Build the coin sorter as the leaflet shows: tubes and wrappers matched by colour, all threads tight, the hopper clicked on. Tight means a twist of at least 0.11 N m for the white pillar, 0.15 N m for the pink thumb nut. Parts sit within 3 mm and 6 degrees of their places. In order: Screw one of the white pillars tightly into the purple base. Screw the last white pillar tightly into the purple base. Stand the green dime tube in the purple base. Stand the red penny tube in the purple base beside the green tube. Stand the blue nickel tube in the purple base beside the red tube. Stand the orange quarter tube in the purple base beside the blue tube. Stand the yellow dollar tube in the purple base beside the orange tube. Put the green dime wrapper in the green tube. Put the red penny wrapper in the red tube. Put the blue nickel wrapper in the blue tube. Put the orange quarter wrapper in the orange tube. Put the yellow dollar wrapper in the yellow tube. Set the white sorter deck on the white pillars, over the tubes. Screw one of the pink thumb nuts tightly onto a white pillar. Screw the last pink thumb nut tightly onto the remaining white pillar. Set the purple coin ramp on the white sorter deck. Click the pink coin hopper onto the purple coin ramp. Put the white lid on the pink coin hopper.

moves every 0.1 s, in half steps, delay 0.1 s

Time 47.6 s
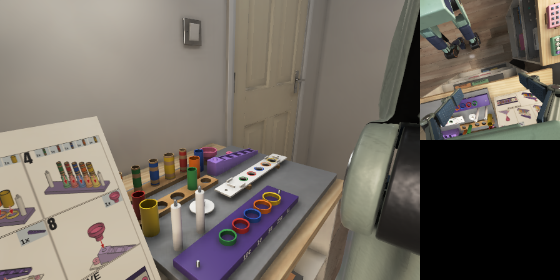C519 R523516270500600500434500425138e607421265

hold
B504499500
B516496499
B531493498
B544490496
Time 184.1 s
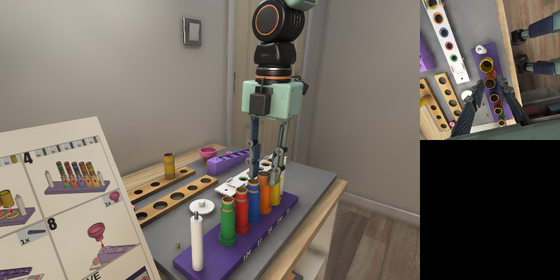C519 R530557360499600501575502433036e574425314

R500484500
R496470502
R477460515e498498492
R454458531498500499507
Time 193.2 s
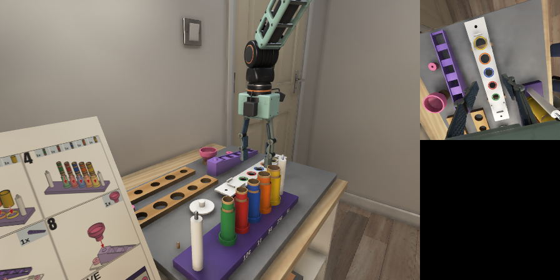C519 R535569407501600500575499434066e558444344

hold
hold
hold
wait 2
R501514498499500502500
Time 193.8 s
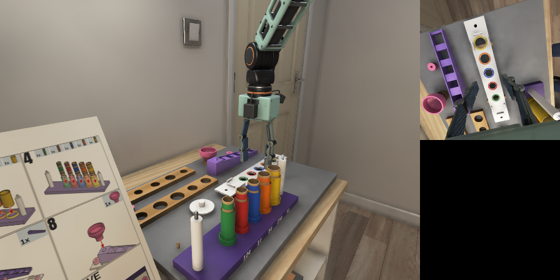C519 R535570407501600500575500434066e558444344

R503528499
R503532499
R503526499500500500481
R502514501
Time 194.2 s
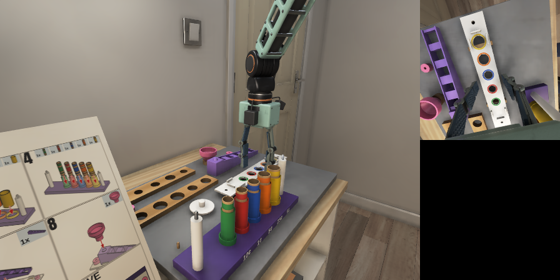C519 R535575407500600500575500434066e557445346

hold
hold
R498500499
hold
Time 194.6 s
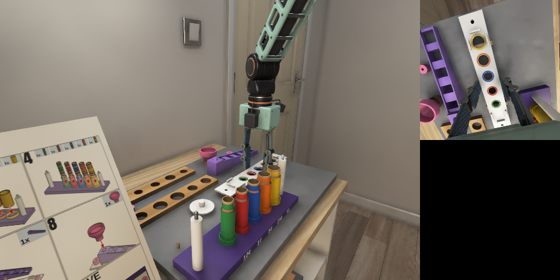C519 R535576407500600500575500434051e557446347

R500500500500500500493
R500500500500500500504
hold
hold
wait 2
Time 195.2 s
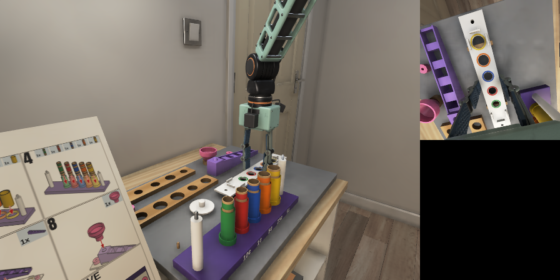C519 R535576407500600500575500434051e557446347

hold
hold
hold
R500482500
R499462497
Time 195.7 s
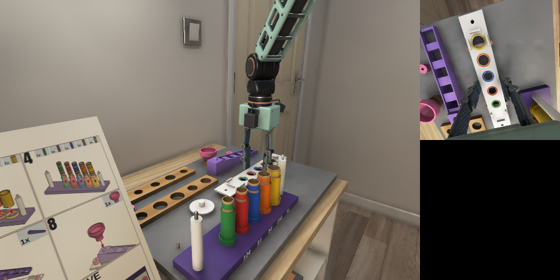C519 R535576407500600499575500434051e557446347

R498432485
R493410468
R486406438e524444424
R478420412
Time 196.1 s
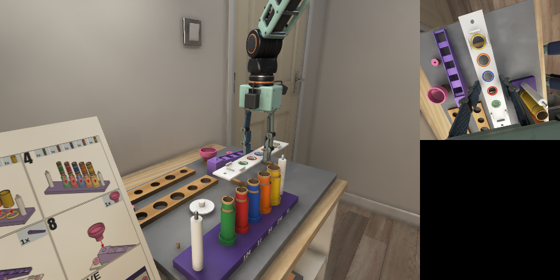C519 R534560402499600500575500434051e561439339

R473440396
R473454389
R472468383
R469476379
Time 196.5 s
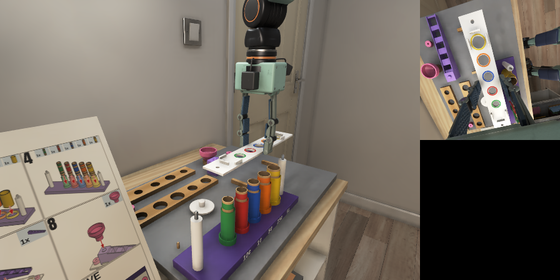C519 R528548380500600500575501434051e568428322

R469486384
R471496388
R478504412
R486508438
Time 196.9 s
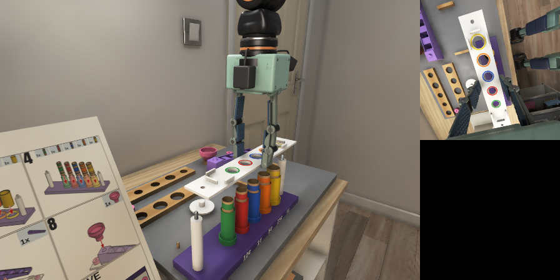C519 R522546355500600500575500434051e576423310

R491514469
R494516490500500500500
hold
R500502500
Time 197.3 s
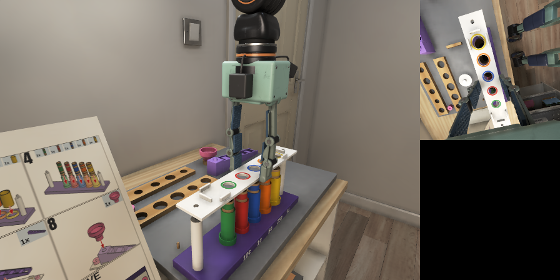C519 R520548349500600500575500434051e576423309

hold
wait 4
R500504500
R499508502
R499514502
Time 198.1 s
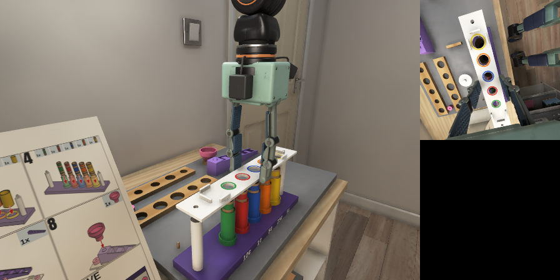C519 R520549349500600500575500434051e575423309

R500516500
R501516498
R500514500
hold
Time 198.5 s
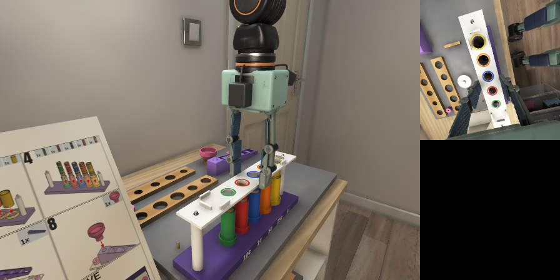C519 R520552349500600500575500434051e573424309

R500502500
hold
hold
R500502500500502500510
hold
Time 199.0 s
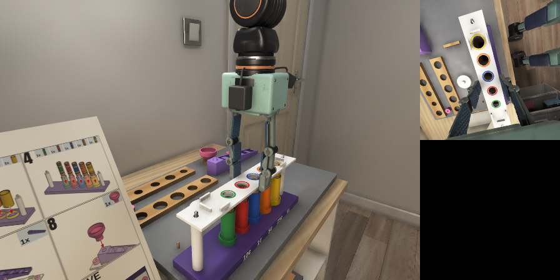C519 R520553349500600500575500434051e573424310

R500502500500500500500
hold
R500492500
R499476502
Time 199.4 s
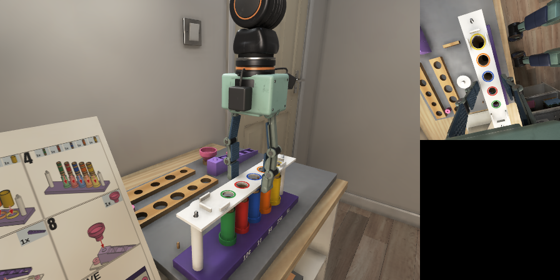C519 R520553349500600500575500434062e572424310

R499464518500498500500
R501464545500492500500
R500476579500484500500
R497492610500476500500e461520538
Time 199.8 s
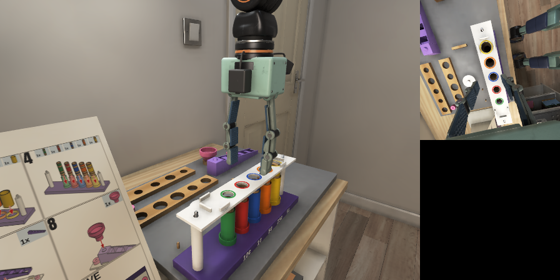C519 R520546356500600500578500437062e575423310

R495506625500470500475
R496514628500468500500
R498518632502468501500
R499524627502468501500
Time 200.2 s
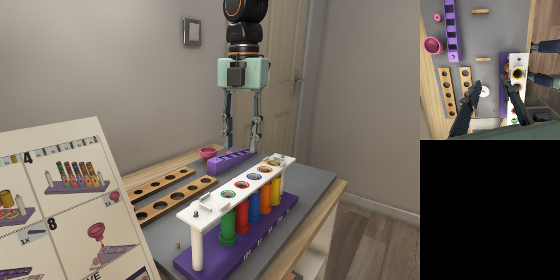C519 R519547383500600499590499456043e565429321

R497528626502468501500
R496532628502468501500
R497534626502468501500
R498538625503468502500
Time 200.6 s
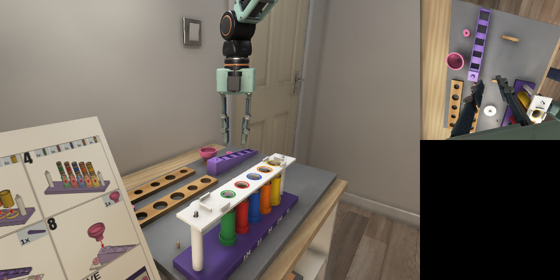C519 R519554410501600499598499478037e558442340

R497542622503468502500
R497548622502468501500
R496552609502470501500
R497554587503474502500
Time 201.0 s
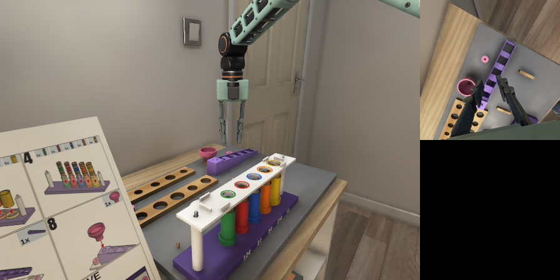C519 R519563436501600498600499502037e556461361

R498548559503480502500
R498536531
R497522512
hold
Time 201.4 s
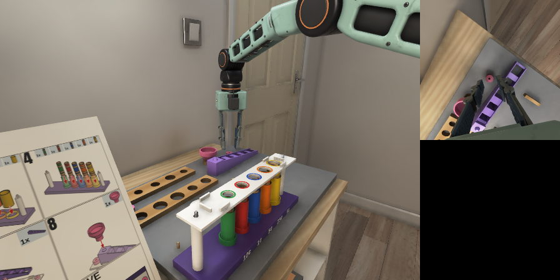C519 R519573447500600499599500514037e557479372

hold
hold
R500500500500498500500
hold
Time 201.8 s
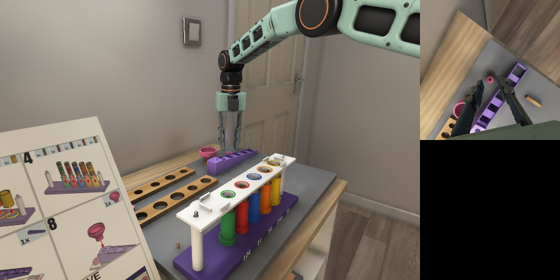C519 R518573447500600500599500514037e557480372

hold
hold
R500512500
R500522500500498500500
R500524500
